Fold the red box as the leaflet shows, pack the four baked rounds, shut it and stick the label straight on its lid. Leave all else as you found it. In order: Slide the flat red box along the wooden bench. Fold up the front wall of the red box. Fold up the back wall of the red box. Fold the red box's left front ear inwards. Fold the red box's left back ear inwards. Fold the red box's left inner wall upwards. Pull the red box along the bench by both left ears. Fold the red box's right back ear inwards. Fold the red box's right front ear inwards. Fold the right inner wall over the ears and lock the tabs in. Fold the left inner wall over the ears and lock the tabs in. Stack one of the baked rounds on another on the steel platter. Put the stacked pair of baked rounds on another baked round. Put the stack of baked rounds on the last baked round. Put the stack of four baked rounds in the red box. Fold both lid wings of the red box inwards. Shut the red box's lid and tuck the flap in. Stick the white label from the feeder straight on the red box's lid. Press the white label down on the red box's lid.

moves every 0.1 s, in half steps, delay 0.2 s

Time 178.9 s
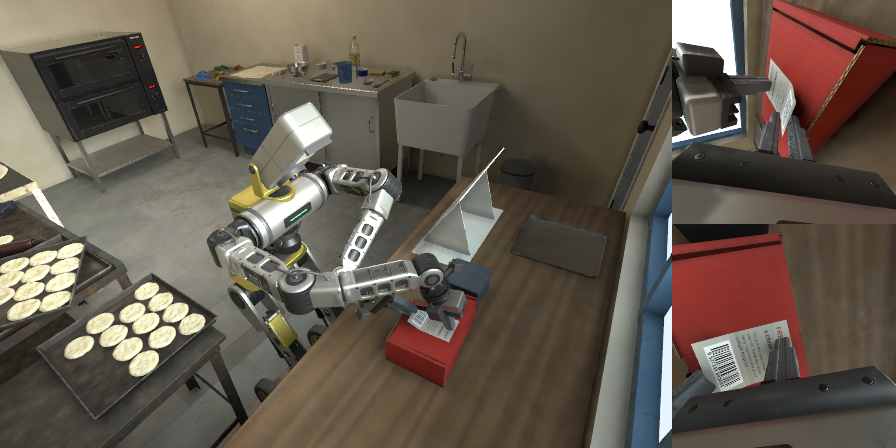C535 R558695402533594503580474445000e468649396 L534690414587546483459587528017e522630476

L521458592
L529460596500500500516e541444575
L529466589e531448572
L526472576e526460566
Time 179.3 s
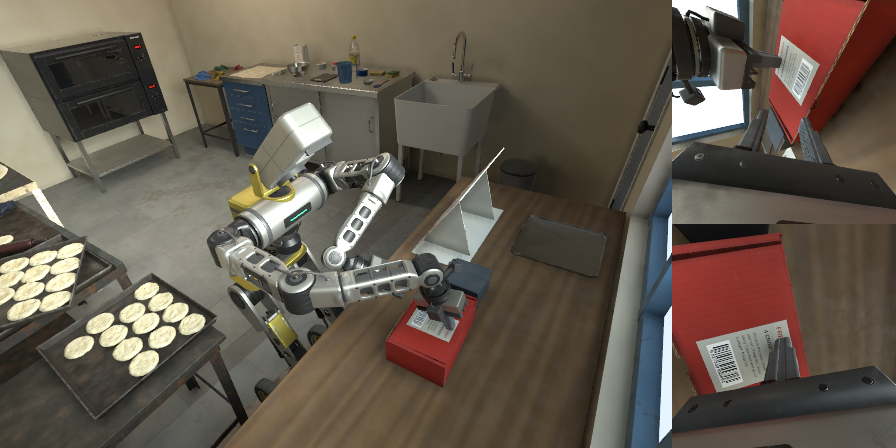C535 R558695402533594503580474445000e468649396 L533683427587547483459587528043e527621484

L520480555
L513486536
L506494518
hold
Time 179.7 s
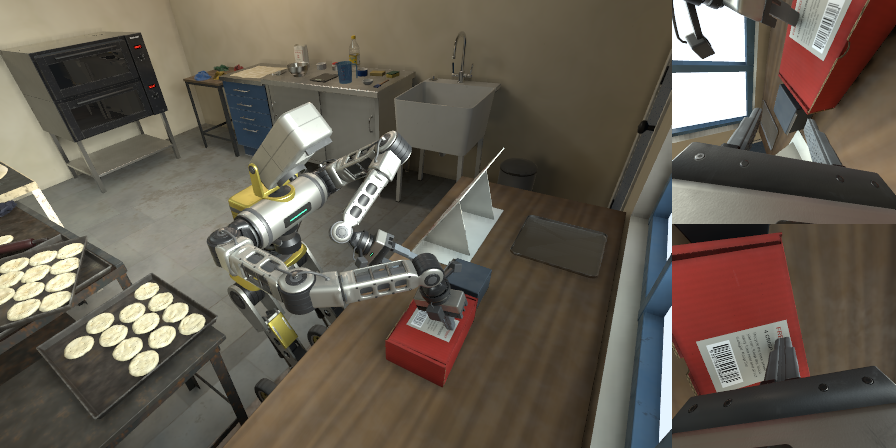C535 R558695402533594503580474445000e468649396 L539676444587547483459587528059e533613498

hold
L502500499
hold
hold
R500496497
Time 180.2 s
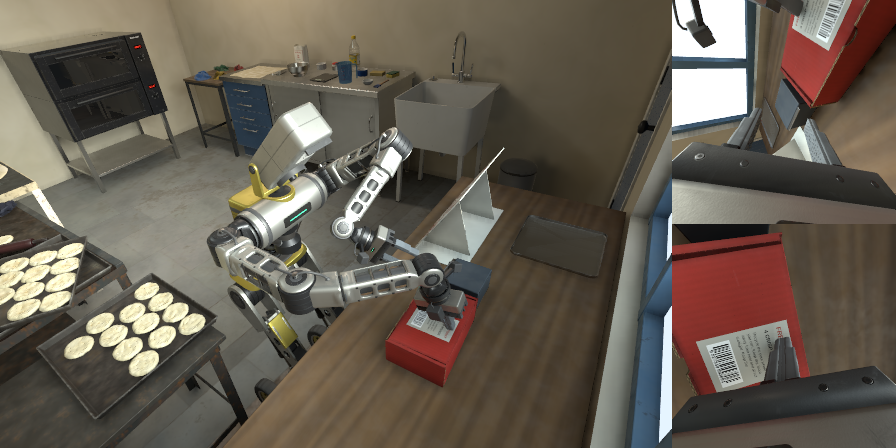C535 R558695402533594503580474445000e468649396 L539675446587547483459587528059e533612500

R496486501500498500500
R469482519
R444490536e457484458
R455512527
R483528511
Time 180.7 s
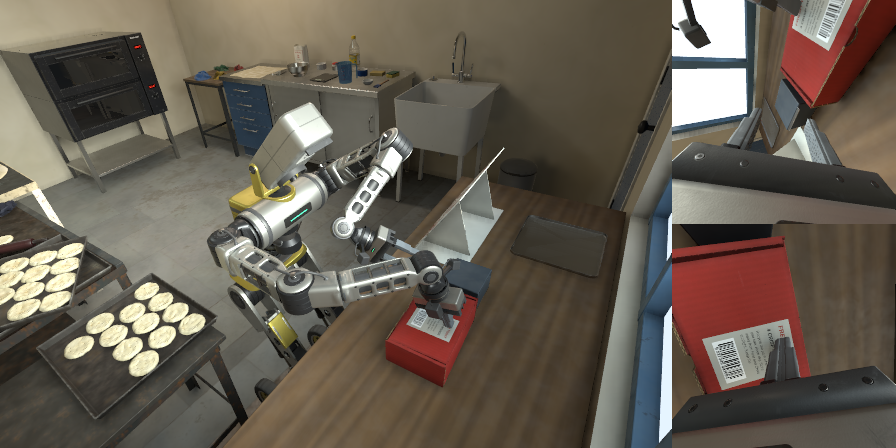C535 R553693405533594503580473446000e463647391 L539675446587547483459587528059e533612500

R500524503
R500508500
R500496500
R495484504
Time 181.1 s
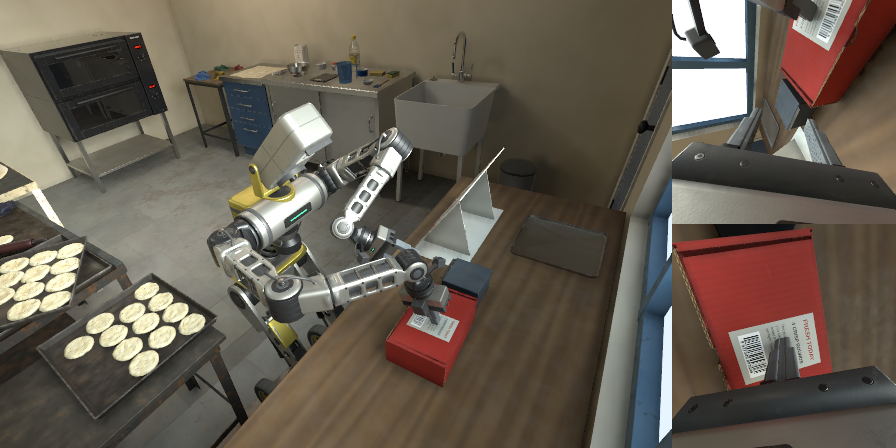C535 R550696408534594503580473446000e461647390 L539675446587547483459587528059e533612500

R469480522
R444490536
R458512528
R485528509
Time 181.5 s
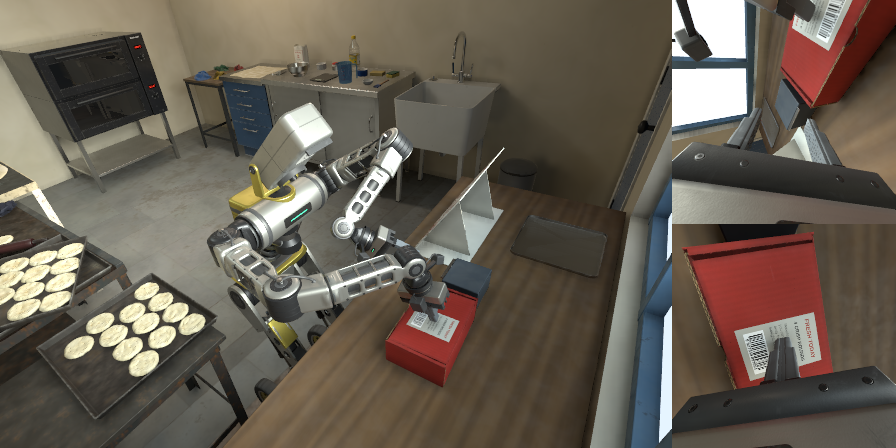C535 R545693411533594503580473446000e457646387 L539675446587547483459587528059e534612500

R498524501
R500510500
hold
R500508500500500503500
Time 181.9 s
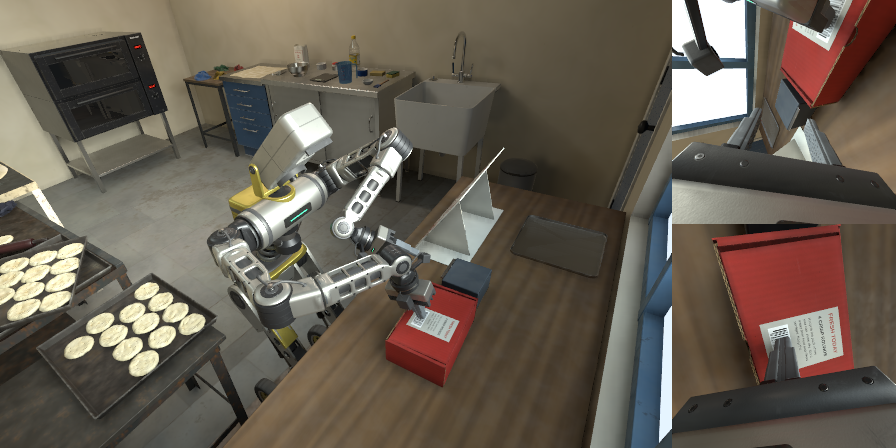C535 R541696413534594503580473446000e456647385 L539675446587547483459587528059e533612500

hold
hold
R496470495502498499510
R486432485504498495525
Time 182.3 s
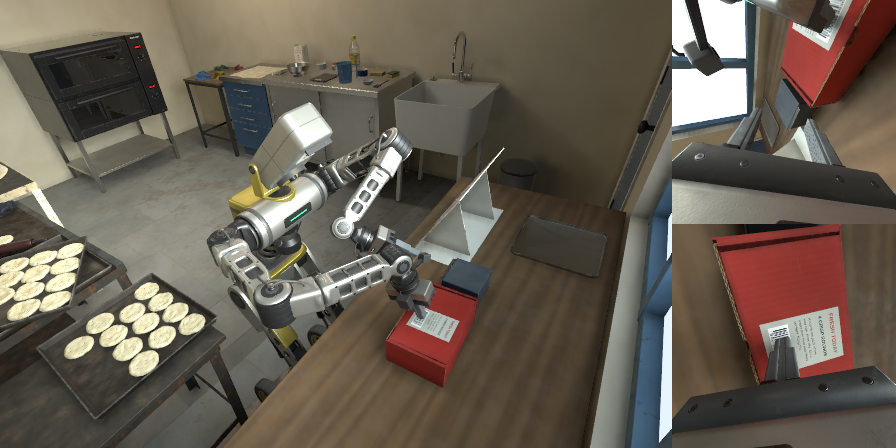C535 R541696413533594503580474446000e456647386 L539675446587547483459587528059e533612500

R463420463512494483500
R439436441519488472522
R425446427524484466500
R422446426523484464522
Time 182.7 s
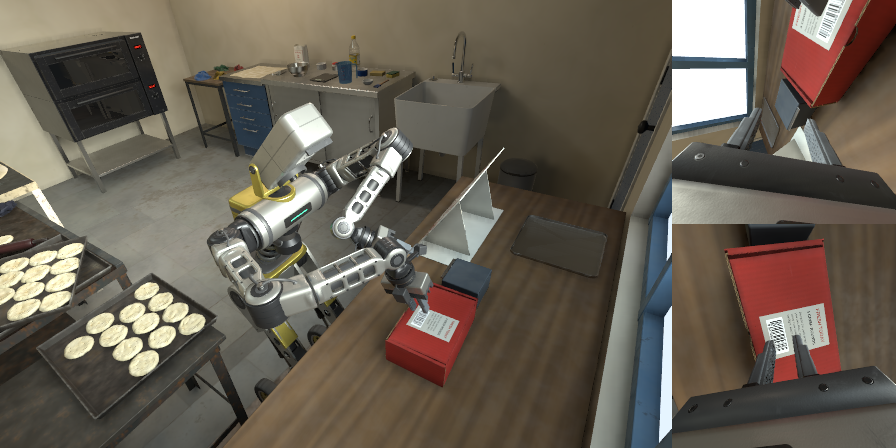C535 R536683408541591510579470447039e442645378 L539675446587547483459587528059e534612500

R431452434521488468500
R441460444518490474500
R458472459514492482500
R472482474509494488500
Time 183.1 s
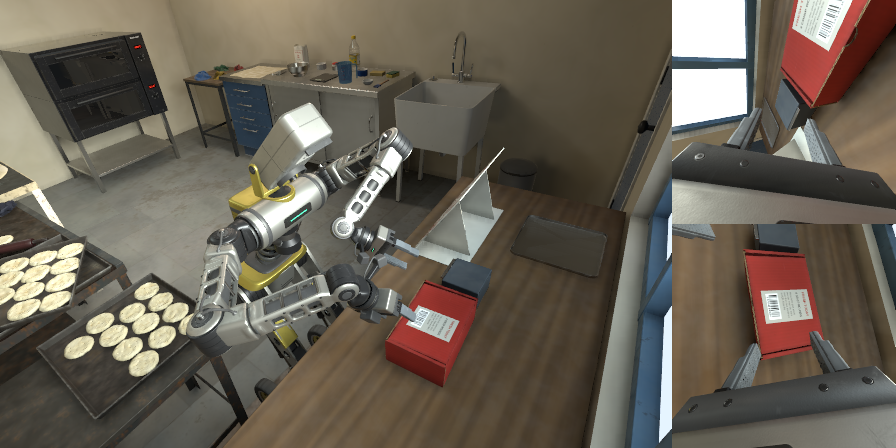C535 R520672393560575528576459449070e416652372 L539675446587547483459587528059e534612500

R489492489505496494500
R498498497
R500500500
hold
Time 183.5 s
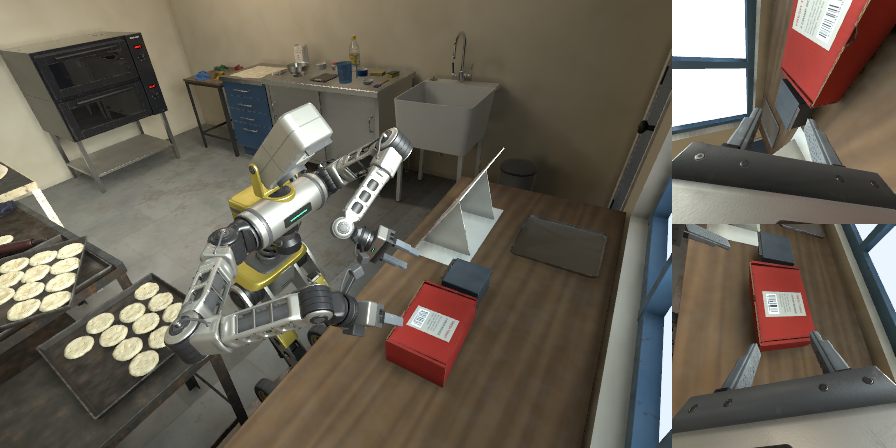C535 R515669388564568535574455450070e411653371 L539675446587547483459587528059e533612500

hold
hold
hold
hold
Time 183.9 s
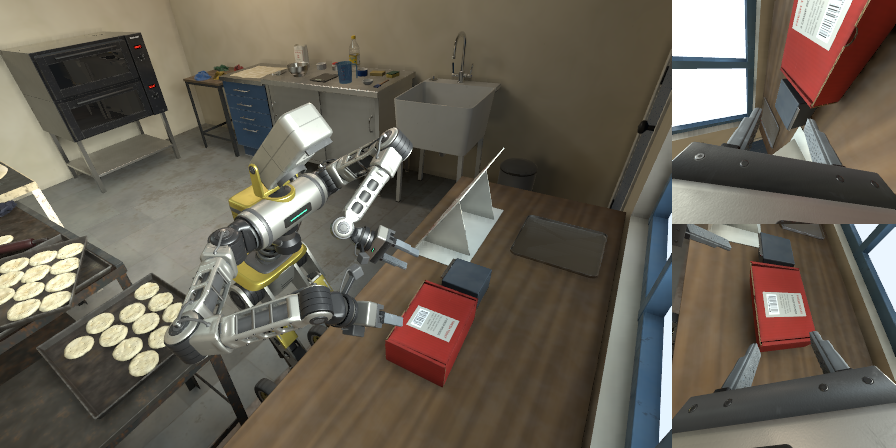C535 R515669388564568535574456450070e411653371 L539675446587547483459587528059e533612500

hold
hold
hold
hold
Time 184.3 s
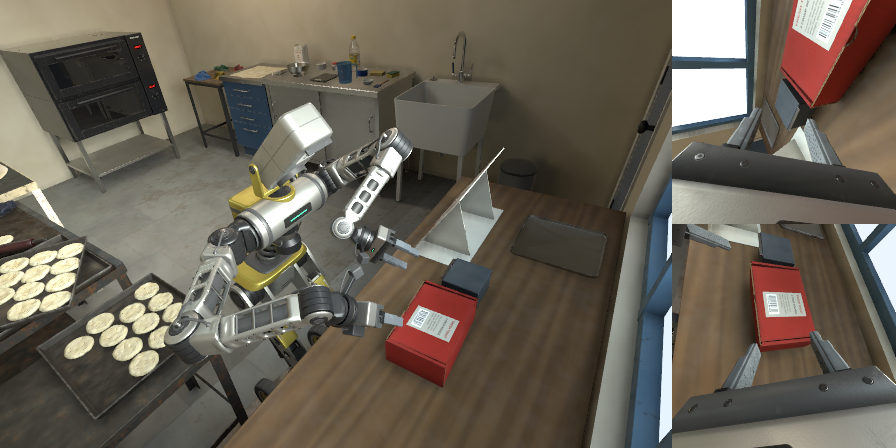C535 R515669388564568535574456450070e411653371 L539675446587547483459587528059e533612500

done
